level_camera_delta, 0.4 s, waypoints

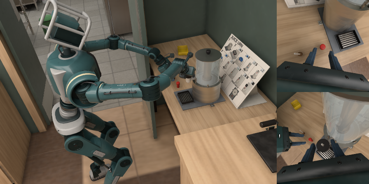R 192 889 1222, 31 76 58, 88 1 -48, 51. L 117 998 1358, 53 83 -17, -30 0 -95, 40. Base. Camera 1080, -7 63 78, 99 12 0

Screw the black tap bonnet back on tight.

R500499500500477499500 L500500500
